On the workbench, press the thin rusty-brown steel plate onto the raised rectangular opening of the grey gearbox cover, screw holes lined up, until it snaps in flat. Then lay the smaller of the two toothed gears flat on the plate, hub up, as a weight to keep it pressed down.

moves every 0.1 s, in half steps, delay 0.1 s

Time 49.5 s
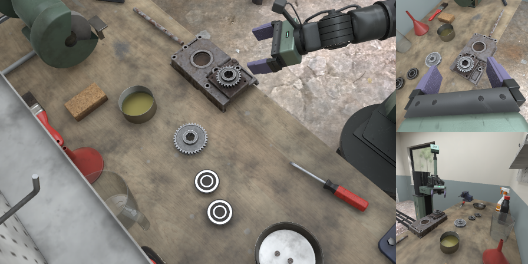C562 R515684398413547516518500598094e582661396

hold
hold
hold
hold
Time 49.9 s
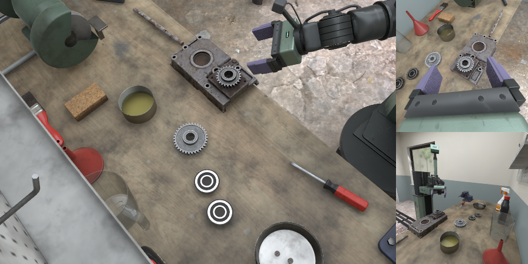C562 R515684398413547516518500598094e582661396

hold
hold
hold
hold
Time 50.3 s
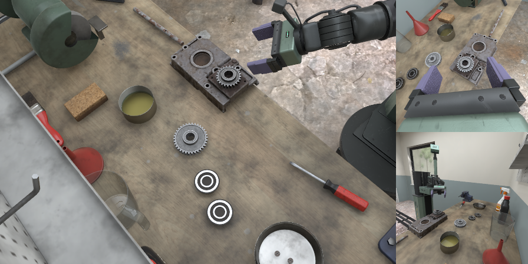C562 R515684398413547516518500598094e582661396

done
